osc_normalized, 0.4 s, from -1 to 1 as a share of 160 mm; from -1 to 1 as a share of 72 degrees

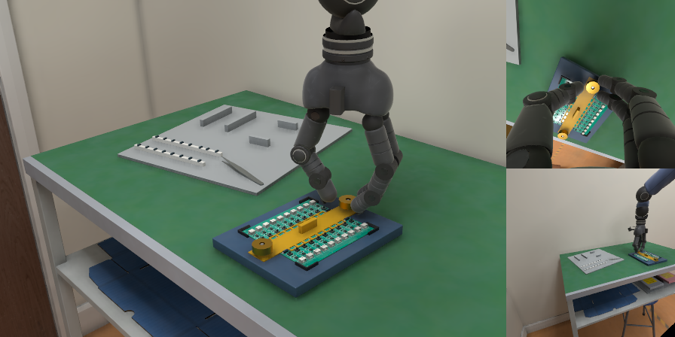R 834 -249 825, -1 0 -100, 59 -81 0, 23, tips 0 -24 177, 15 22 178, -15 22 178. Camera 390 -819 1189, 43 80 -41, 87 -50 -5

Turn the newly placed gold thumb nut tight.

[-0.001, -0.003, 0.000, -0.005, -0.002, 0.001, 0.78, 0.000, 0.029, 0.000, 0.000, -0.031, 0.000, 0.000, -0.030, 0.000]
